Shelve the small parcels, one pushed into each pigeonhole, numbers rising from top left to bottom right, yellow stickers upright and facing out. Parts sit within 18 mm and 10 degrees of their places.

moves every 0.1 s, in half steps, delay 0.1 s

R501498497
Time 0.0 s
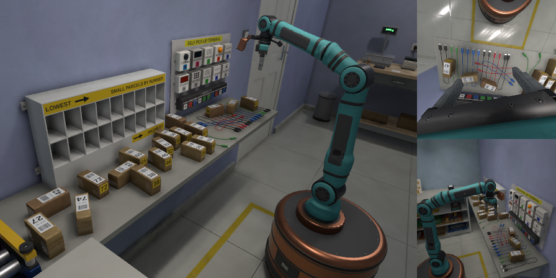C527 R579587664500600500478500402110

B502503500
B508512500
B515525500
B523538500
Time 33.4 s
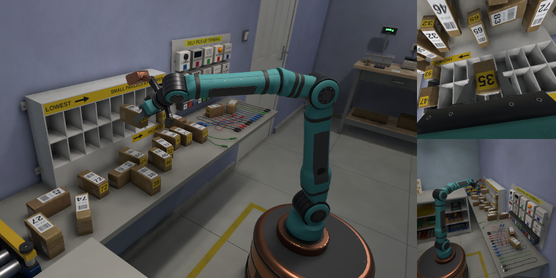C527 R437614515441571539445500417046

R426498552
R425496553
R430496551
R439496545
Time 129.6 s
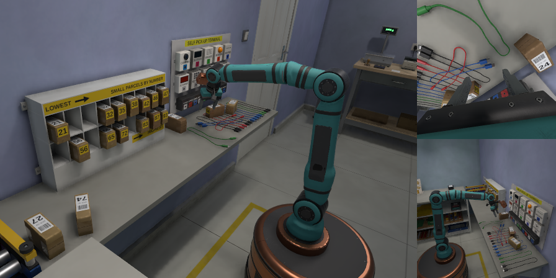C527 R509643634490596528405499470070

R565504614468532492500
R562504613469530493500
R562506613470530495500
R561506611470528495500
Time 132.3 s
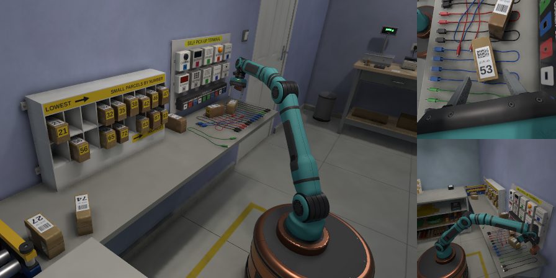C527 R555655723484587452405500531070

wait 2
R501496497
hold
R501498497500500500496
R500512496
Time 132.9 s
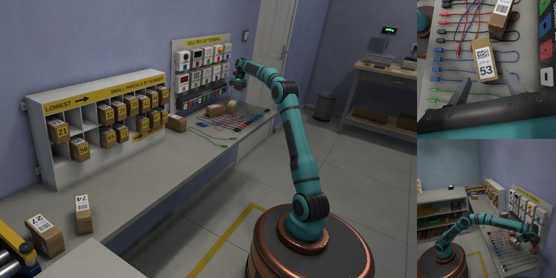C527 R554655723484587452405500531066

R501530493500502500496
R501544491
R500548489500500500496
R499544492
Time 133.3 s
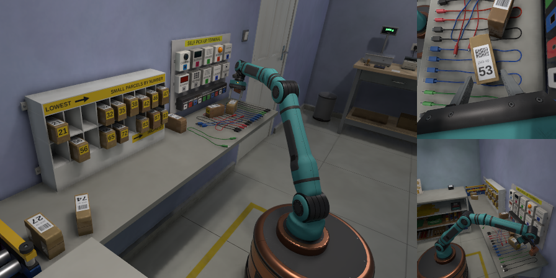C527 R554661722484586452405500532058

R499534492
R500520496
hold
hold
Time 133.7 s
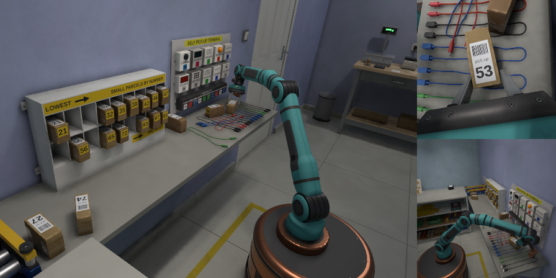C527 R554666721484586452405500532058

R501498497502500499496
hold
R501496497500500500496
hold
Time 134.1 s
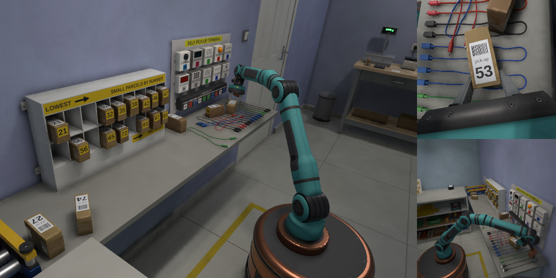C527 R554667721484587453405500531052

R501492497
R502476490502496499500
R503458481502492499496
R506450472504486500500
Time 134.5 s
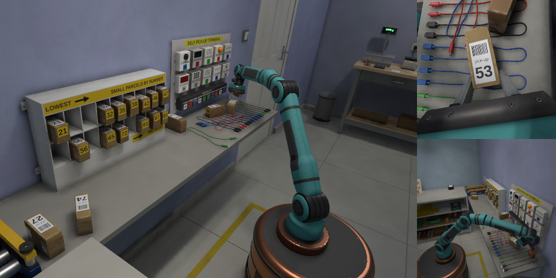C527 R554664720486587453404500530052

R507454469503484501500
R505468476502486499500
hold
R500494496
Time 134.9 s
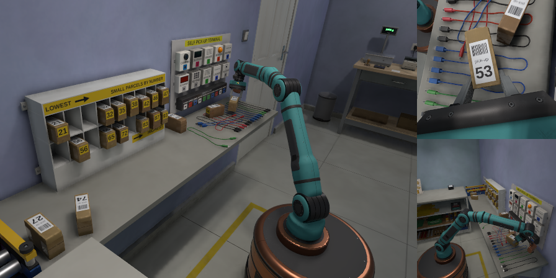C527 R555658716490588453402500522052

hold
hold
R498490475500492500500
R494484450500484500500
R488476418503472501500
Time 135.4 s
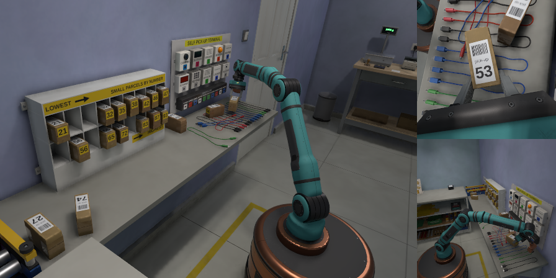C527 R554658714491587452402500519052

R486472400503464501500
R482470384503458501500
R482470378502456499500
R480470374502454499500
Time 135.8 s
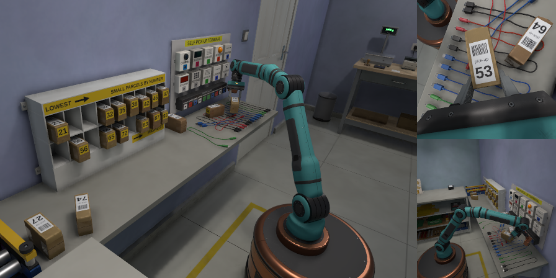C527 R552654699499588453400500501052

R481470376500454500500
R480472374500454500500
R479472377500454500500
R478472375501454502500
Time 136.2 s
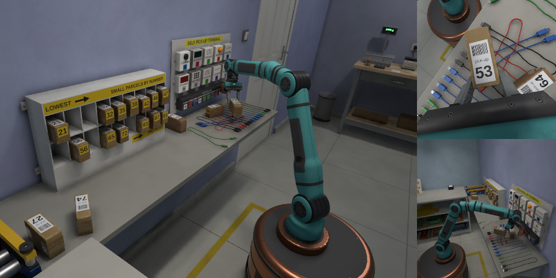C527 R548649675515588456405500469052

R475472376501454502500
R473474377501454502500
R469476379500454500500
R465478378500454500500
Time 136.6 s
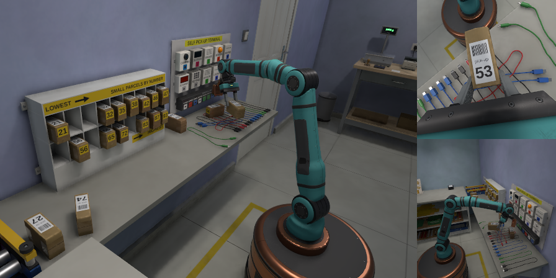C527 R543645653526589462417500444052

R461480380500456500500
R459482381501456502500
R457484381501454502500
R453484381500454500500
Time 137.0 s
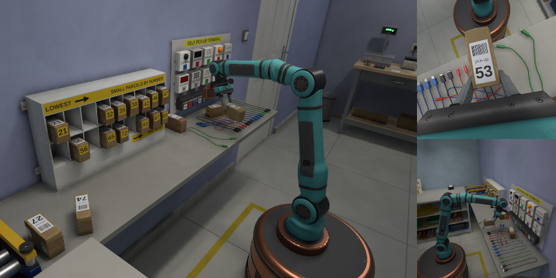C527 R536642632535589471436500423052

R451484382500454500500
R449486383498456501500
R447486383498454501500
R445488382498454501500
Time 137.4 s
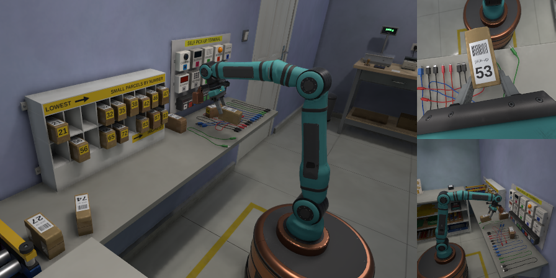C527 R527640612542589483461501408052

R441488384500454500500
R440488382498456501500
R438490383498456501500
R436492384498456501500
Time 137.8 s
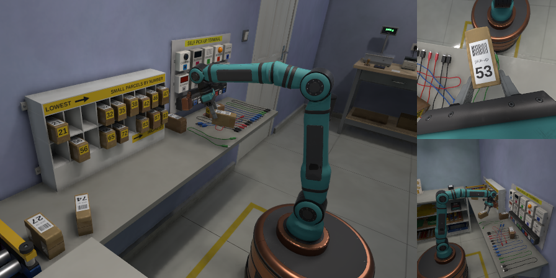C527 R517639592545589495489500401052

R435492386500454500500
R433492387500454500500
R431494386500454500500
R429494387498456501500
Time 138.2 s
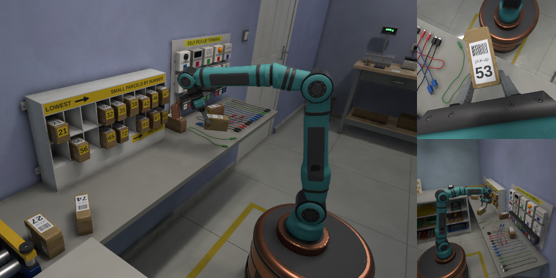C527 R505638572545589508517500402052

R429494387498456501500
R428494389498456501500
R428496389500454500500
R427496392500454500500
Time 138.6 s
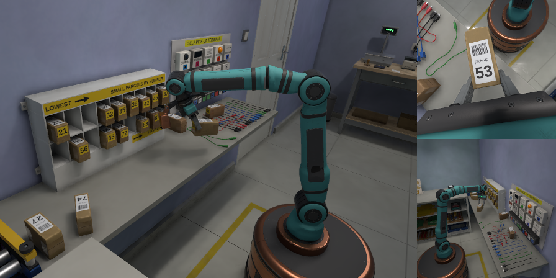C527 R492637552541589520544500410052

R429496391500454500500
R428496394500454500500
R428496395500454500500
R428496400500454500500
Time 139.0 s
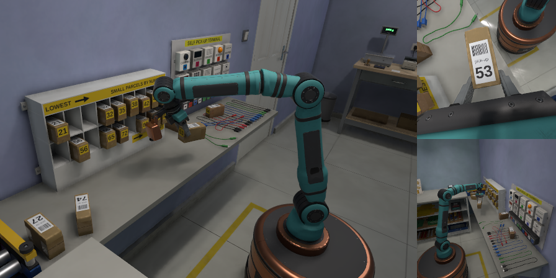C527 R479637532534589531568500426052

R429496402500454500500
R430498404500454500500
R430496406500454500500
R432496409500454500500
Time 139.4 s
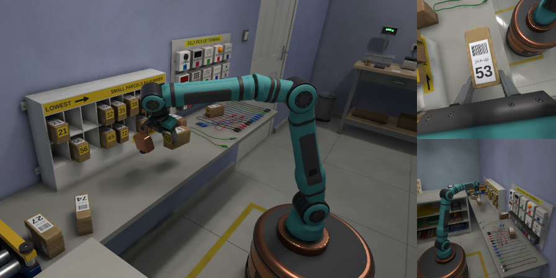C527 R466637515524589540586500448052

R433496411500454500500
R432498414500454500500
R432498416500454500500
R432498420500454500500
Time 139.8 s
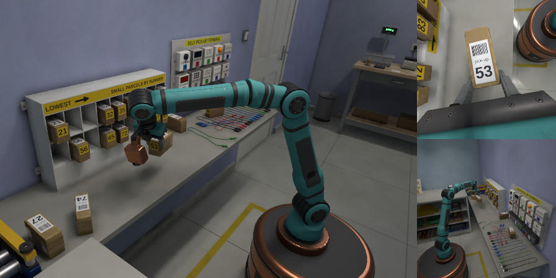C527 R454636499512588545597500475052

R434496424501454502500
R435498427501454502500
R437498431501454502500
R437498437503454501500
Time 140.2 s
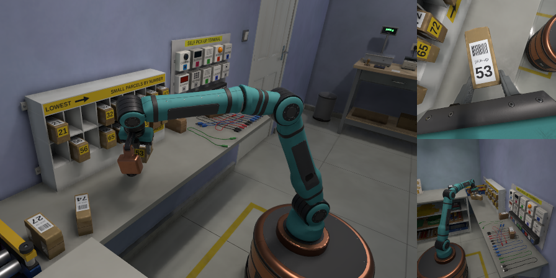C527 R441637485499588547600500503052

R439498441503454501500
R439500447503452501500
R442500450501454502500
R444500458501456502500
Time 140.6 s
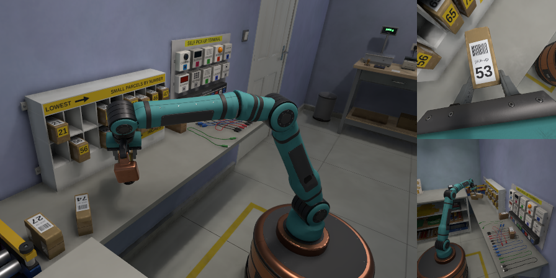C527 R430637474485588546595500531052

R450498462501460502500
R459498469501466502500
R468498476501472502500
R483498485
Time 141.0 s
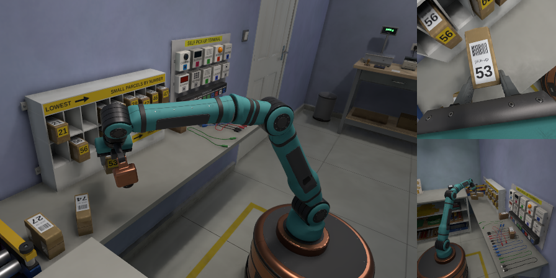C527 R421638468475587541585500552052

R493496494
hold
R503496501500500500500
R503496503
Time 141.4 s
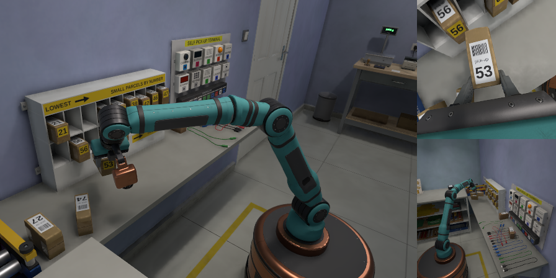C527 R419638466472587540582500557052

R501496502500498500500
R493496494500492500500
R483496485500484500500
R468498476501472502500
R457498470501464502500
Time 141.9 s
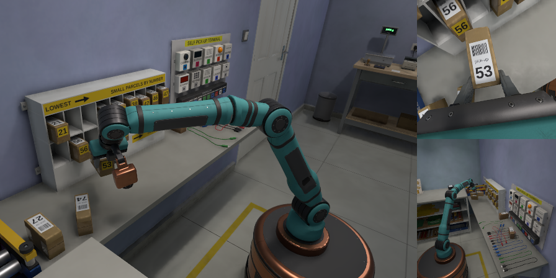C527 R416638464469587538577500563052

R451500466501460502500
R450500464501462502500
R455498471502468504500
R464496480502474504500
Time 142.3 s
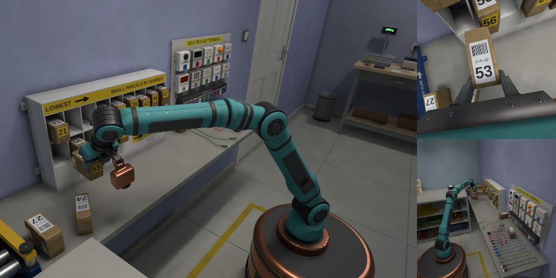C527 R408638458461587530561500579052

R479496491501484502500
hold
R500496500
R503496501
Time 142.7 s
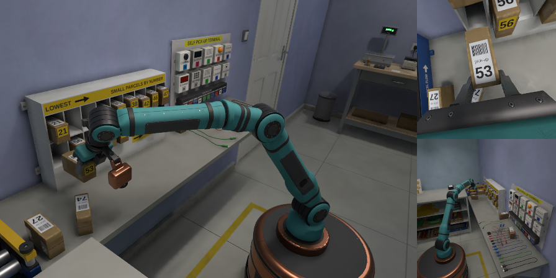C527 R405638456458587528555500584052

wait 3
R503496503
R504496505
hold
hold
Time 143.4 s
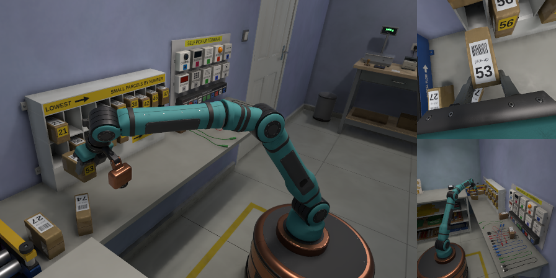C527 R405638457458587528555500584052

hold
R486496512
R467494525
R447496539
R435496547
